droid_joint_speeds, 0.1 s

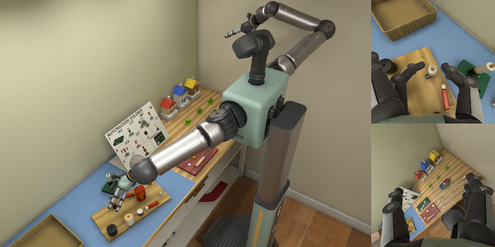R joints 48 124 -11 129 -71 20 -101, 402 -481 629, 63 -12 -77, -58 -73 -36, 126, tips 0 -75 145, 23 74 147, 0 74 147, -23 74 147. L joints 64 67 -105 99 -30 -63 -118, 535 527 136, 50 58 -65, 76 -66 0, 34, tips 0 26 145, 23 -103 129, 0 -25 147, -23 -103 129. Torso joints 935. Base. Camera -372 1019 1366, 48 -60 -64, -80 -60 -4

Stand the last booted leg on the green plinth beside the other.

[-0.01, 0.00, 0.00, 0.00, 0.00, -0.01, 0.00, 0.00, 0.000, 0.000, 0.000, 0.000, 0.000, 0.000, 0.000, 0.000, 0.000, 0.000, 0.000, 0.000, -0.08, -0.15, -0.13, -0.20, 0.27, -0.01, -0.03, 0.73, 0.000, 0.000, 0.000, 0.000, 0.000, 0.000, 0.000, 0.000, 0.000, 0.000, 0.000, 0.000, 0.001, 0.000, 0.000, 0.00]
